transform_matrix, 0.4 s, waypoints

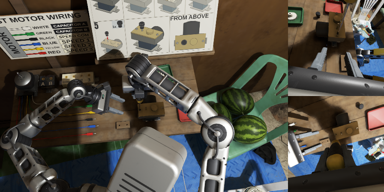R 453 51 1012, 2 0 -100, 24 -97 0, 29. L 441 131 888, 9 -73 -68, -99 -13 0, 46. Base. Camera 77 -43 1860, 40 8 -91, 20 -98 0
right matrix: 0.971 0.238 0.018 0.453 0.238 -0.971 0.002 0.051 0.018 0.003 -1.000 1.012; gripper: 0.029
left matrix: 0.087 -0.992 0.095 0.441 -0.676 -0.129 -0.726 0.131 0.732 -0.001 -0.681 0.888; gripper: 0.046
base: 0.000 0.000 0.000

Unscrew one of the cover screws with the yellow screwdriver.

right matrix: 0.348 0.937 0.010 0.455 0.937 -0.348 0.015 0.050 0.017 0.004 -1.000 1.009; gripper: 0.019
left matrix: 0.087 -0.992 0.094 0.441 -0.676 -0.129 -0.726 0.131 0.732 0.000 -0.681 0.888
